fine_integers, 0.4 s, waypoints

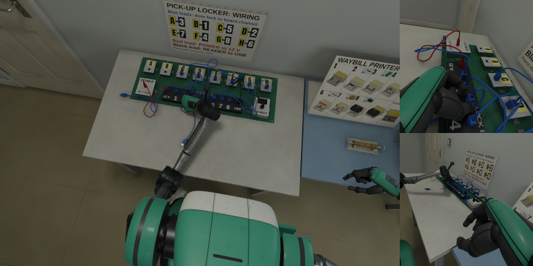R 329 -450 222, -11 55 -83, 75 59 29, 12, tips 15 28 124, 15 66 126, 6 44 74, -10 40 66, -21 39 60. L 668 201 64, 74 5 -67, 12 -99 6, 4, tips 14 -33 125, 17 -59 126, 6 -46 62, -10 -43 56, -22 -42 51. Base. Camera 143 65 1061, 31 6 -95, 18 -98 0
32863,-45038,22183,-10912,-24893,-6751,1189,1525,2800,12414,1523,6626,12565,640,4352,7401,-971,3983,6574,-2098,3878,5978,66827,20097,6391,28613,2074,12688,386,1398,-3344,12485,1684,-5883,12647,603,-4576,6208,-986,-4309,5586,-2208,-4226,5100,0,0,0

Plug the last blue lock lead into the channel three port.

32868,-45094,22140,-10911,-24891,-6752,1232,1517,2807,12414,1527,6610,12496,634,4361,7420,-982,4033,6523,-2071,3871,5970,66429,20930,6411,28715,2068,12656,0,1650,-4772,12076,1755,-4434,12120,597,-4575,6195,-1020,-4361,5543,-2174,-4223,5109,-11,-28,5
